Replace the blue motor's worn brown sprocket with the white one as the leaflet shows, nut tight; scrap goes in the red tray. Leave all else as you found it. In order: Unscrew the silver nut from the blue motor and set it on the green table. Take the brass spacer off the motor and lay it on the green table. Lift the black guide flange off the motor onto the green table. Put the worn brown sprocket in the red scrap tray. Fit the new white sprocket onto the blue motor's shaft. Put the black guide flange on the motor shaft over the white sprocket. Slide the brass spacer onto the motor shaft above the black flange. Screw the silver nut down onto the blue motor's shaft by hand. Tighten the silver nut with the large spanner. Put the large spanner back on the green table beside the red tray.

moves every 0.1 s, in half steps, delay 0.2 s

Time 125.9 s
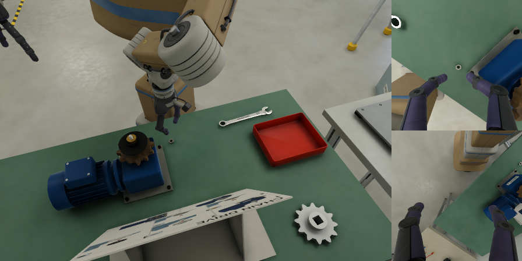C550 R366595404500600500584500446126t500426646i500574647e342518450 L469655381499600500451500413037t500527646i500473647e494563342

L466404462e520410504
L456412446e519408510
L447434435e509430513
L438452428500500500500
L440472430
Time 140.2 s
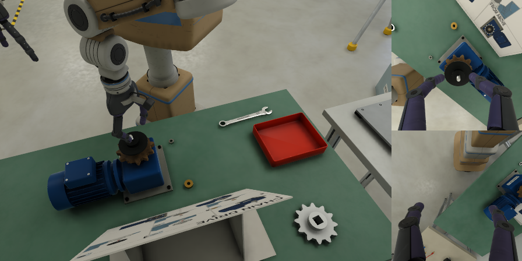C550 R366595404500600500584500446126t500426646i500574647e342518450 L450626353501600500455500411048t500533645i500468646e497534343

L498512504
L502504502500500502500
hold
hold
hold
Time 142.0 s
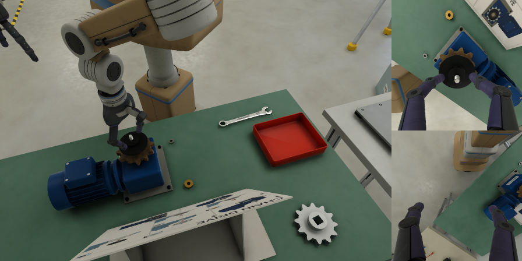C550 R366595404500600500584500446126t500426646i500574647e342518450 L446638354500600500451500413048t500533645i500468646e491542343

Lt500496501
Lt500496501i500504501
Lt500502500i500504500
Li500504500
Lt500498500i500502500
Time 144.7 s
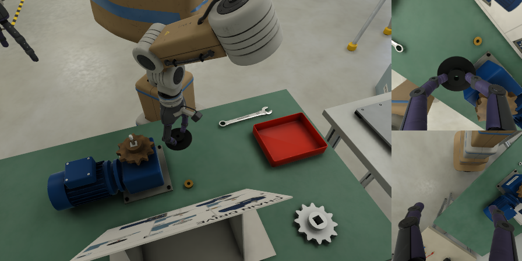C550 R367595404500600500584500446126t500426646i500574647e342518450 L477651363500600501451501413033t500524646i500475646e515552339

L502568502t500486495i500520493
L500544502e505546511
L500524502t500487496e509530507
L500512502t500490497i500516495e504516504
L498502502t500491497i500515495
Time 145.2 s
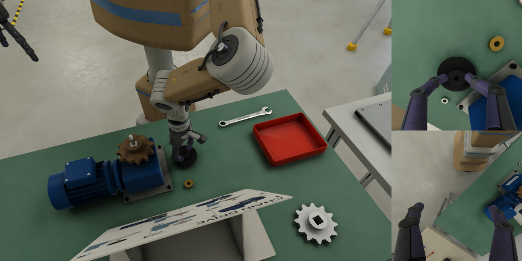C550 R367595404500600500584500446126t500426646i500574647e342518450 L479673363501600501451501413032t500524646i500475646e515569341

Lt500495499i500508498
hold
Lt500494498i500509497
Lt500495498i500507498
L500500502500498500500t500498500i500503500
Lt500501500i500499500
L502498502t500503500i500497500
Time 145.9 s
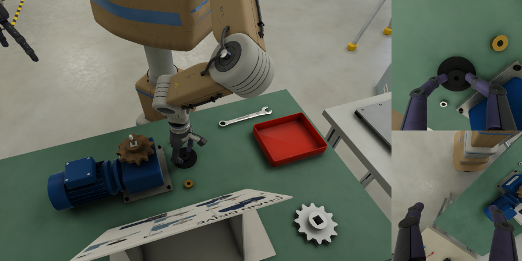C550 R367595404500600500584500446126t500426646i500574647e342518450 L479675363500600500451500413033t500524646i500475646e516571341

L502494502500502500500t500501500i500499500
L500480502t500502500i500498500
L498460502t500510500i500491500
L494430501t500511500
L490406501i500492500
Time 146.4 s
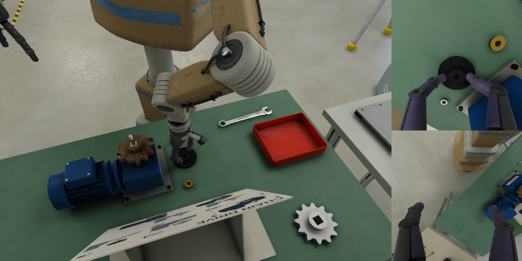C550 R367595404500600500584500446126t500426646i500574647e342518450 L479672363500600500451500413038t500527646i500472646e516570341

L478392495
L467394492e475422493
L453400488e464422498
L437406485
L422416481e439430509
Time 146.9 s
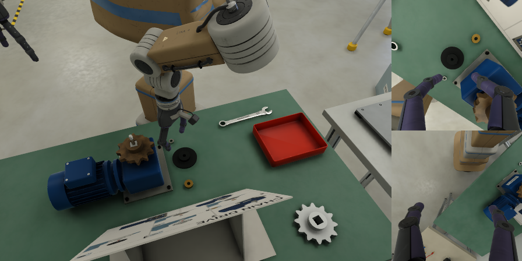C550 R367595404500600500584500446126t500426646i500574647e342518450 L473647361499600500451500413057t500537646i500464646e515554339

L412430478e428432516
L412450476
L420468478
L449496488
L476516495
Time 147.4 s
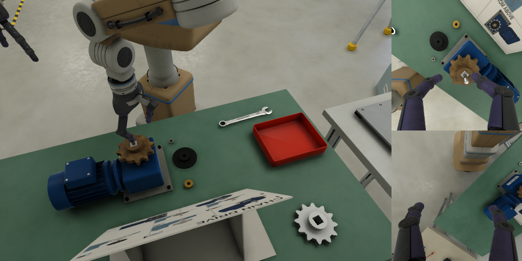C550 R366595404500600500584500446126t500426646i500574647e342518450 L451629355501600500451501413057t500537646i500463646e499537342

L494518499
L500512500
hold
L502500502
hold
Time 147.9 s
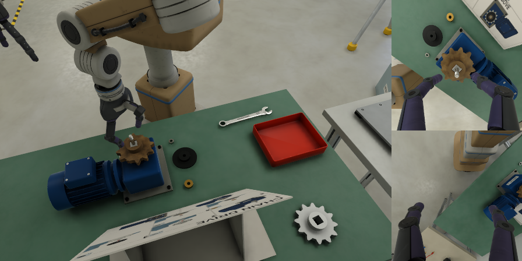C550 R367595404500600500584500446126t500426646i500574647e342518450 L446632354500600501451501413057t500537646i500463646e492539343

hold
L502518502
L502538504
L502546504
L502542502
L502530502
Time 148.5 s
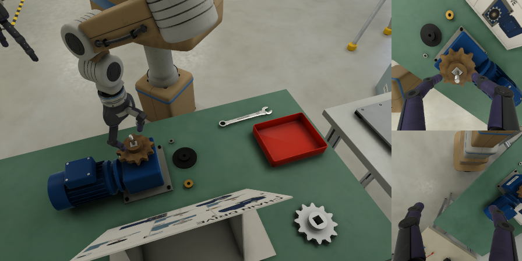C550 R366595404500600500584500446126t500426646i500574647e342518450 L446638354500600501451501413057t500537646i500463646e492542342

L502518502498500502500t500494500i500506500
Lt500496500i500505500
L502500502t500485497i500521495
Lt500495500i500505500
Lt500499501i500504501
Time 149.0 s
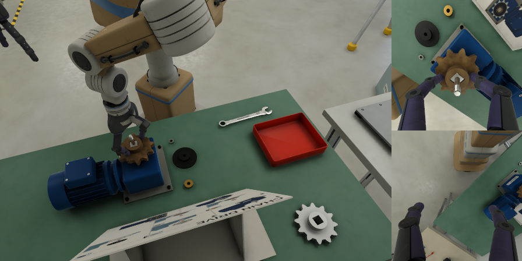C550 R367595404500600500584500446126t500426646i500574647e342518450 L446645354500600500451500413049t500533646i500468646e490547342

Lt500489498i500515497
Lt500476491i500534486
Lt500468486i500544477
L502494502t500472489i500539482
L502476502t500474490i500538483
L502458502t500475491i500536485
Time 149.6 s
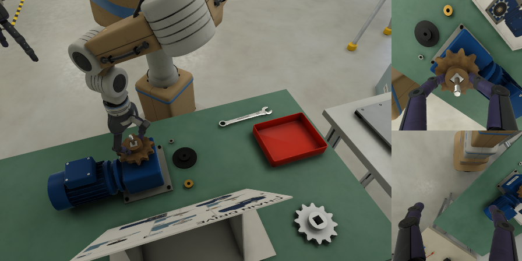C550 R366595404500600500584500446126t500426646i500574647e342518450 L446645354500600500451500413039t500528645i500473646e490547342

L502452502t500477492i500534486
L502452502i500533487
L502450502t500478493i500532487e501464506
L502450502i500532488
L500450502t500479493
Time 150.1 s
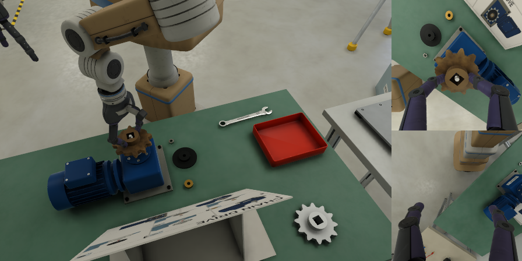C550 R367595404500600500584500446126t500426646i500574647e342518450 L446634354500600500451500413039t500528645i500473646e492541342

L504454502500496500500
L518466504500478500500i500531488e513470506
L538478504500460498500e528474501
L570496504502452500500t500480494e559492493
L602512506502452500500e588512486
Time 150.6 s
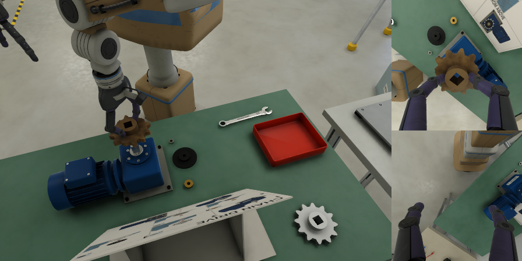C550 R366595404500600500584500446126t500426646i500574647e342518450 L448623354500600499461499408039t500529645i500473646e495532344

L620522506500458500500
L620528506500464500500i500530489
L618532508500462498500
L615532512500456498500
L617534516500452498500
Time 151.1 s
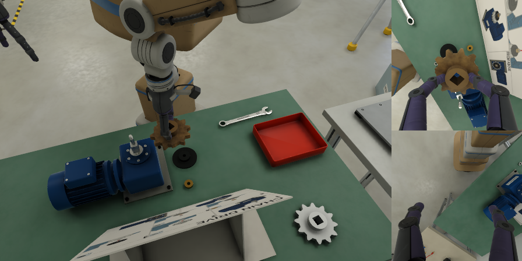C550 R367595404500600500584500446126t500426646i500574647e342518450 L477629355499600500501500400039t500529646i500473646e520535341

L613532517500454498500
L616534522500452498500
L614532526500452500500
L611532531500452500500
L609534535500452500500
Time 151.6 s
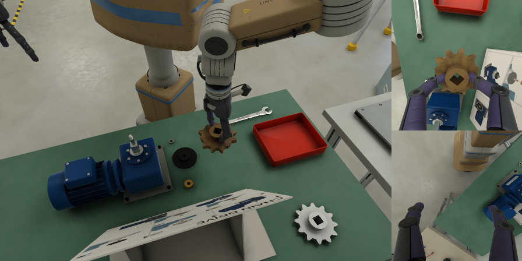C550 R367595404500600500584500446126t500426646i500574647e342518450 L509639358499600500545500411039t500529646i500473646e554548352

L610534539500452498500e583522629
L612532541500454498500e562486626
L612530539498462498500
L610530541498466498500
L602530540500466498500
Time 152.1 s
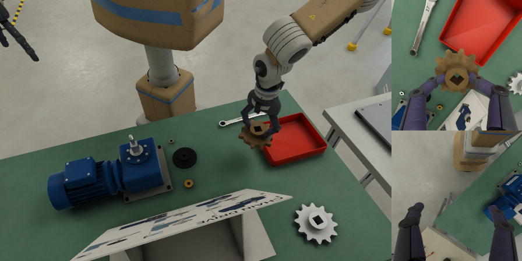C550 R367595404500600500584500446126t500426646i500574647e342518450 L540649368499600501579501439039t500529646i500473646e580556386

L594530539500464498500e508500586
L571524531498466500500
L546516520498470500500
L525508513500474498500
L511504507500478498500
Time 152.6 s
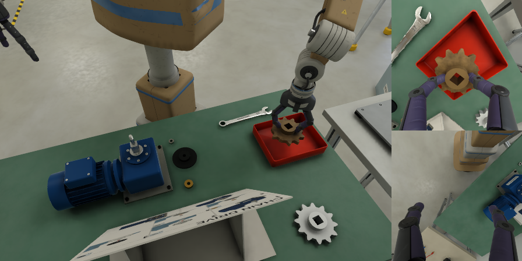C550 R367595404500600500584500446126t500426646i500574647e342519450 L564658376499600500594501467039t500529646i500473646e585554413

L504500504500488500500
L502498504498496500500
hold
hold
L498496502500500500500
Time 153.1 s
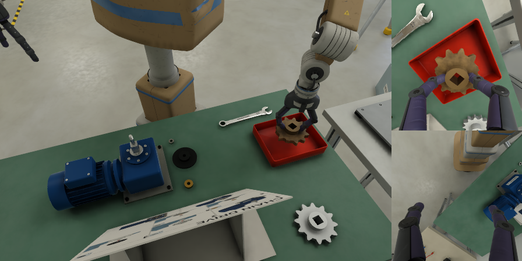C550 R367595404500600500584500446126t500426646i500574647e342519450 L567660377500600500598500480039t500529646i500473646e585555415

hold
L500506500
L500526500
L498540502502500500500e498530480
L498542502e498532484
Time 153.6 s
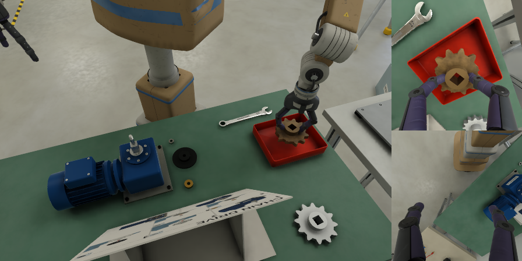C550 R367595404500600500584500446126t500426646i500574647e342518450 L567662377500600500598500480039t500529646i500473646e585555415

L500534500
L500520502
L498508504
L498500504
hold
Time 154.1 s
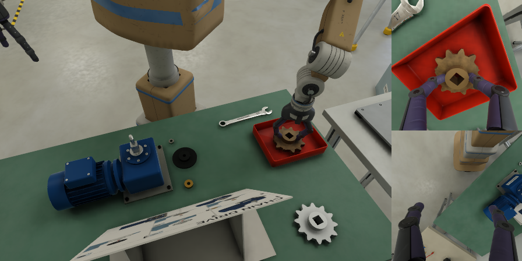C550 R367595404500600500584500446126t500426646i500574647e342518450 L567671377500600501598500480039t500529646i500473646e584562411

hold
hold
hold
L498496502
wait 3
Lt500490498i500516496
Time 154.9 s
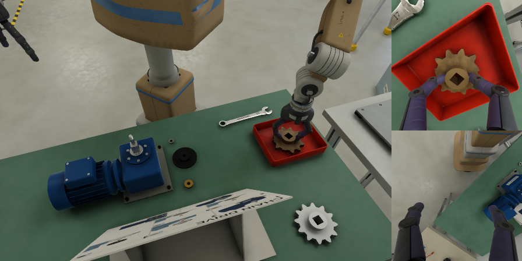C550 R367595404500600500584500446126t500426646i500574647e342518450 L566672377500600501598500480039t500529646i500473646e584562411

L500496504500498500500t500499500i500501500
Lt500502500i500498500
L500492502498502500500t500504500i500496500
L500480502t500508500i500492500
L500462502i500491500
L500432498500504500500t500504500i500494500
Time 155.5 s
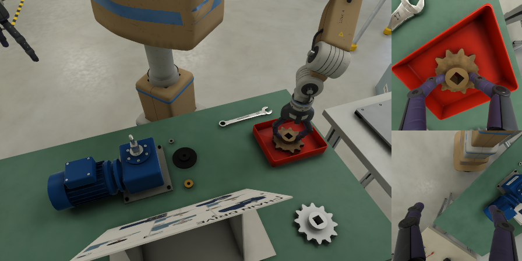C550 R367595404500600500584500446126t500426646i500574647e342518450 L566671376500600500598500480046t500532646i500469647e584562411

L503410488500508500500e501454508
Re502500500 L512414467502510500500e501464492
L523432442502512500500
L530468417500512500500
L532498401500512500500
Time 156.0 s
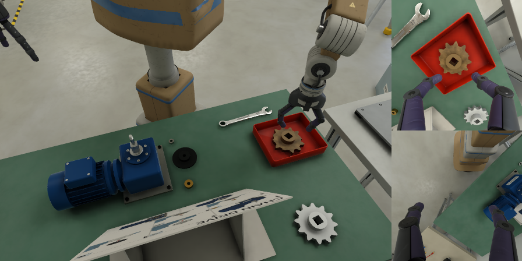C550 R367595404500600500584500446126t500426646i500574647e342518450 L569650369500600500596500472058t500538646i500463647e585551411

L529514395500512500500
L522520396500510498500
L510522394498510498500
L501522391498510498500
L493522392498510498500
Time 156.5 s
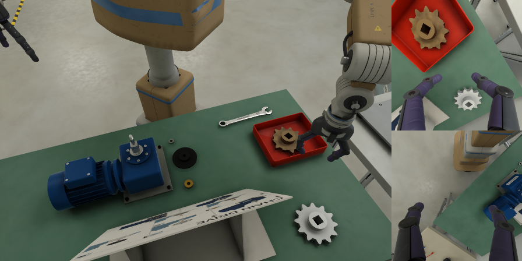C550 R367595404500600500584500446126t500426646i500574647e342518450 L575654340499600501593501463058t500538646i500463647e580554384

L484522395498510498500
L481522405498508498500
L481520419498506498500
L487514442498506498500
L490510463496506498500
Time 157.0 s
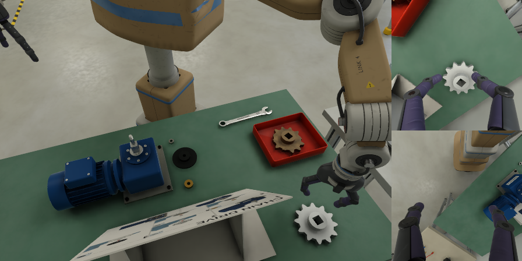C550 R367595403500600500584500446126t500426646i500574647e342518450 L572661315499600502590501456058t500538646i500463647e565559361

L494506479496504500500
L497504492498504500500
hold
hold
hold
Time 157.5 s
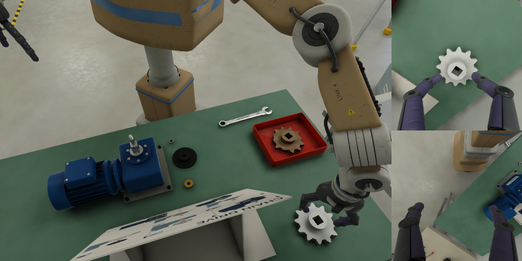C550 R367595404500600500584500446126t500426646i500574647e342518451 L570664306500600500587501452058t500538646i500463647e552566352

hold
hold
hold
L499494506
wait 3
L499512506
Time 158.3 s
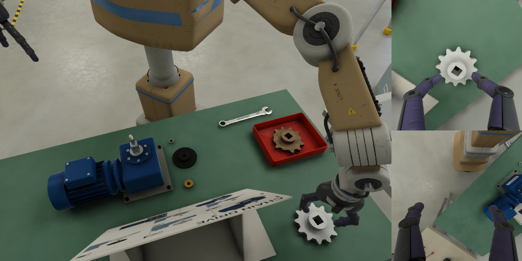C550 R367595404500600500584500446126t500426646i500574647e342518451 L570664306500600500588500452058t500538646i500463647e553565352

L499526506
L500530504e481524494
L500528504e481526494
L500518504
L499510506t500494500i500506500
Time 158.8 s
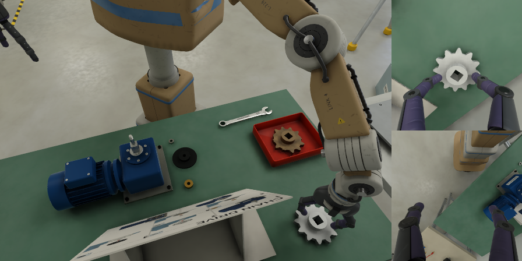C550 R367595404500600500584500446126t500426646i500574647e342518451 L570670307500600501587501452058t500538646i500463647e550569352

Lt500497500i500505500
L498498504500498500500t500486497i500521495
Lt500495500i500505500
Lt500496500i500504500
Lt500492499i500511498
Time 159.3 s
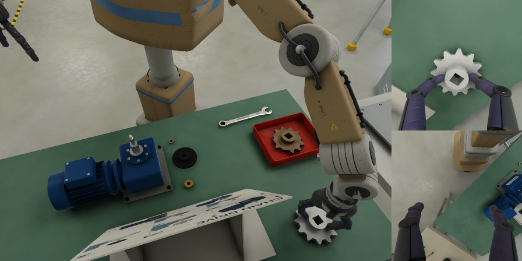C550 R367595404500600500584500446126t500426646i500574647e342518451 L570673307500600501588501452041t500530645i500472645e548572352

Lt500479493i500531488
Lt500468487i500545477
L499492506t500471488i500542479
L497478506500506498500t500472489i500540481
L490466513500516500500t500474491i500537484
L472456535500528500500t500476491i500535485
L451448559500536500500t500477492i500534486
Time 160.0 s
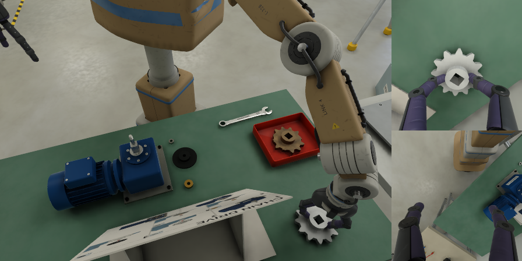C550 R367595404500600500584500446126t500426646i500574647e342518451 L570671307500600501587500451038t500528645i500473646e549570352

L437452575500536502500t500478493i500533487
L426462584500534502500i500532488
L421470585502528500500
L421474587502524500500
L419476587502526502500
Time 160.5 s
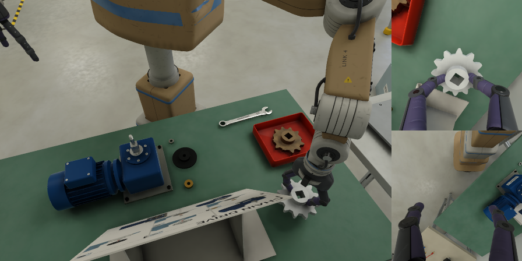C550 R367595404500600500584500446126t500426646i500574647e342518451 L557660322501600499568499427039t500528645i500473646e568557365

L417478585504530502500t500479493i500531488
L414476580504532502500
L409472572502534502500t500480494
L404468563502536500500
L399464554504536500500
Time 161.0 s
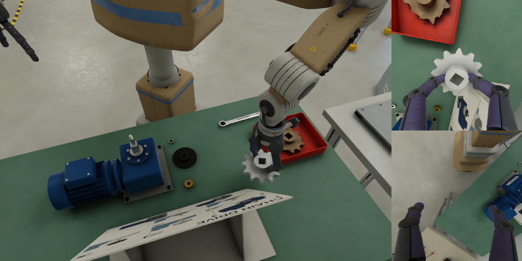C550 R367595404500600500584500446126t500426646i500574647e342518450 L535654344501600499546499411039t500528645i500473646e572556370

L396458542504536500500e425498421
L393456534502536500500i500530489e401488414
Re502498498 L394454524502536500500e387464418
L391450515502536500500e374444429
L393448503502534500500t500481494i500529489e377434449
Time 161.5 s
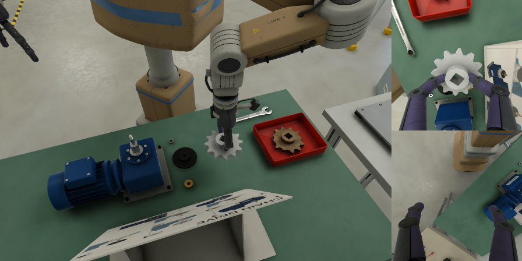C550 R367595404500600500584500446126t500426646i500574647e342518450 L504643358500600500509500400039t500529645i500473646e548553348

L396448498502532500500e385436470
L394446492500528500500e391444483
L396448490500524500500e404458493
L394452490502524502500e407452505
L393454487500526502500e404450515
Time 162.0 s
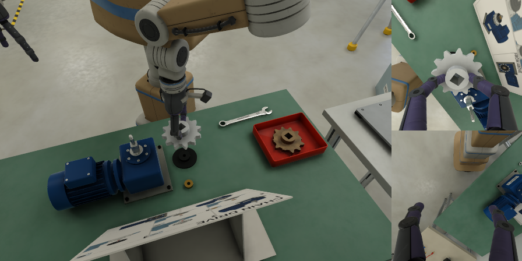C550 R367595404500600500584500446126t500426646i500574647e342518450 L478631358501600500482500402039t500529645i500473646e522539341

L399462488500532502500e416466516
L406474491500538502500e419484517
L434494494500538502500e440498513
L468512496500532502500
L490518499500518502500
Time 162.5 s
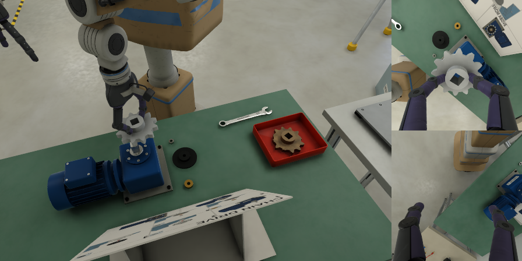C550 R366595404500600500584500446126t500426646i500574647e342518450 L450621354501600501454501411039t500529645i500473646e497529344

L500512502
L504504502
hold
L502498502
hold
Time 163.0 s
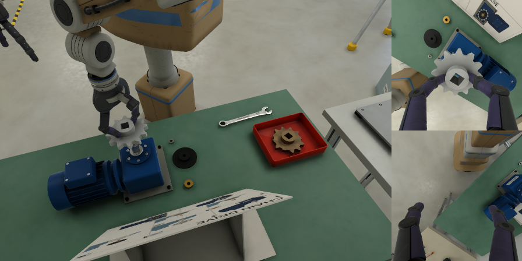C550 R367595404500600500584500446126t500426646i500574647e342518451 L445625354500600501441501419039t500529645i500473646e492531345

hold
hold
L504496500
L504498498
hold
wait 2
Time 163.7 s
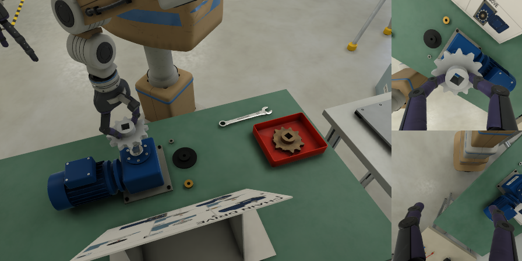C550 R366595404500600500584500446126t500426646i500574647e342518451 L445625353500600501442501419039t500529645i500473646e493531345

L503498506498502500500
L505502509498504500500
L503510506
L504522502
L502532502
L502534502
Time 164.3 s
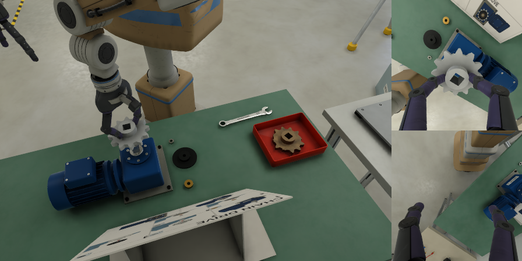C550 R367595404500600500584500446126t500426646i500574647e342518451 L446627354500600500440500420039t500529645i500473646e493532345

L502530502
L502522502
L502514502
L502510502
L502508502
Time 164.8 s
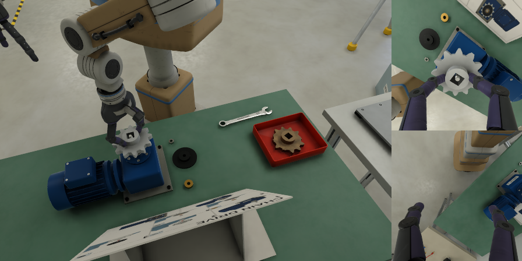C550 R366595404500600500584500446126t500426646i500574647e342518451 L446636354501600500440500420039t500529645i500473646e491538343

L502504502
hold
L502498502
hold
hold
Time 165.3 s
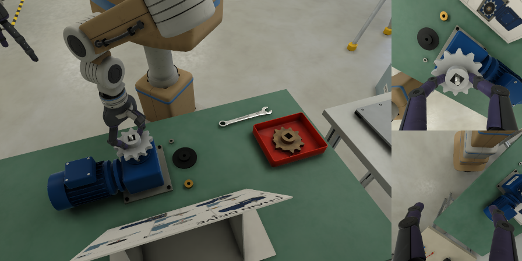C550 R366595404500600500584500446126t500426646i500574647e342518451 L446638354500600500440500420039t500529645i500473646e490540343

L502506502
L502518502
L502522502
L502520502
L502514502
L502506502
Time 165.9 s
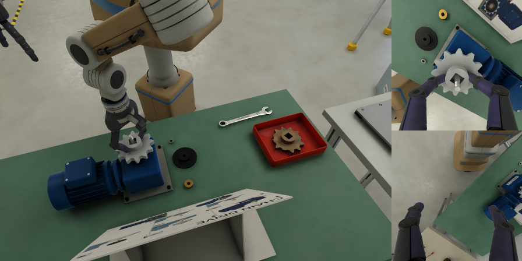C550 R366595404500600500584500446126t500426646i500574647e342518451 L446643354501600500440500420039t500529645i500473646e490543343

L502500502
L502498502
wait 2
L502498502t500490498i500515496
L502498502500498502500t500501500i500501500
Lt500502500i500498500
L502494502498500500500t500504500i500496500
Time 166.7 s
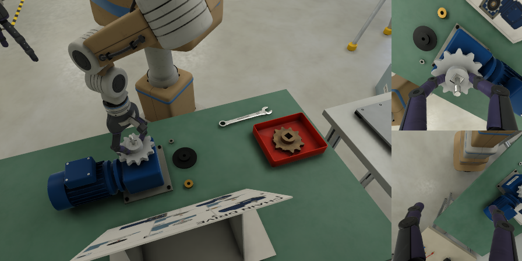C550 R366595404500600500584500446126t500426646i500574647e342518451 L446645354500600500440500420039t500529646i500473646e489544343

L502480502t500507500i500491500
L500464502500502500500t500508500i500491500
L502452502t500504500i500494500
L506450503500500500500t500500501i500500501e507464505
L522468499500498500500t500491499i500513498e518474500
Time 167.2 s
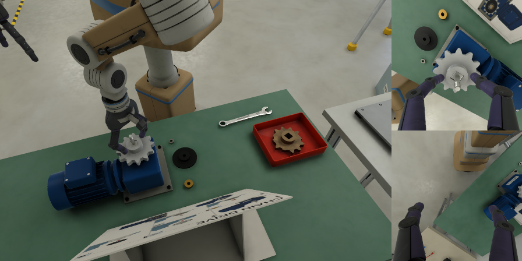C550 R366595404500600500584500446126t500426646i500574647e342518450 L446641354500600499440499420054t500537646i500466646e490542343

L543494493500496500500t500496500i500504500
L572516488500494500500t500489498i500515497
L593530493500494498500t500501500i500497501
L597534515500494500500
L590540539500494500500t500504501
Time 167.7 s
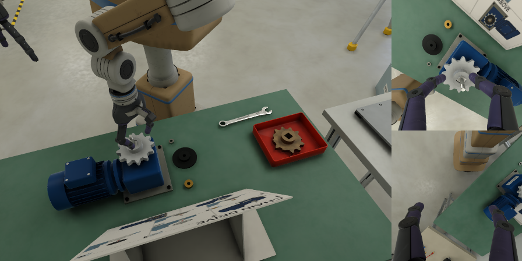C550 R366595404500600500584500446126t500426646i500574647e342518450 L455636352500600499442499418044t500532646i500471646e500538341

L572554553500492500500
Re502502496 L552568552500492498500i500498500e521568494
L534578538500494498500
L516576520500496500500
L509564511500496500500
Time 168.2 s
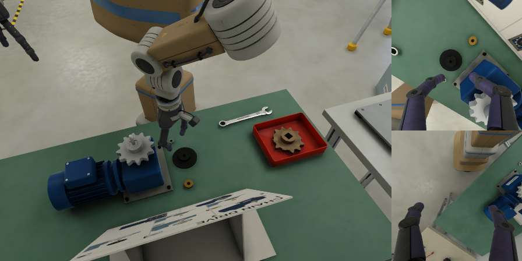C550 R367595404500600500584500446126t500426646i500574647e342518450 L477653362500600500448500414048t500533646i500468646e514554339

L504540504e506538503
L502522502e512530503
L502510502e505520505
L500504502
hold
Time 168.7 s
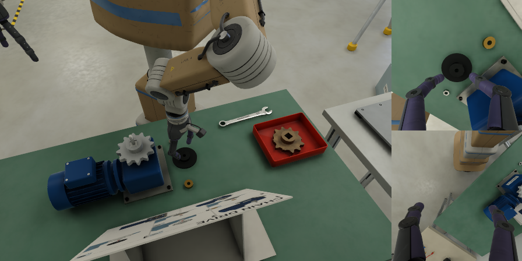C550 R367595404500600500584500446126t500426646i500574647e342518450 L479666363500600500450500413049t500533646i500467646e515565340

hold
hold
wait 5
L498512504
L498528504500498500500
L500534504
